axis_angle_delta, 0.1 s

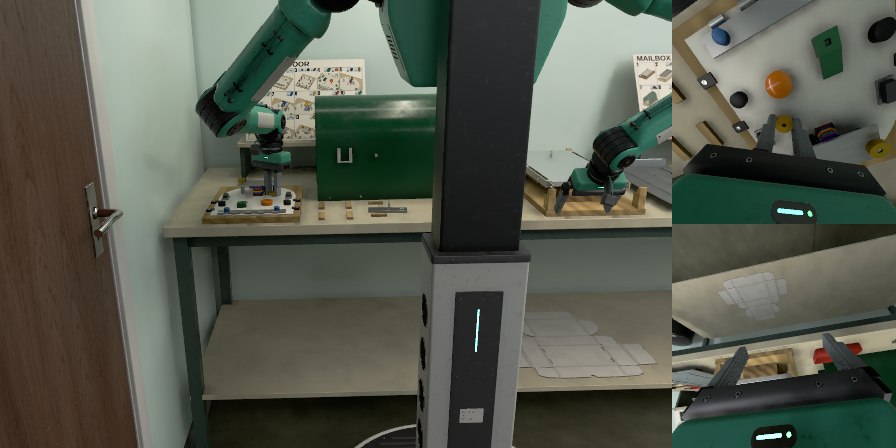R 200 -342 94, 59 0 -81, 0 100 0, 110. L 565 435 46, -1 0 -100, 57 82 0, 23. Base. Camera -1178 272 532, 95 -1 -32, -2 -100 -1

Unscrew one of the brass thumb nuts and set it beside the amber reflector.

right position: 0.0 0.0 0.0
left position: 0.1 0.0 -0.9; rotation: 0.15 -0.65 -0.75 0.7; gripper: 1.4
base: 0.0 0.0 0.0
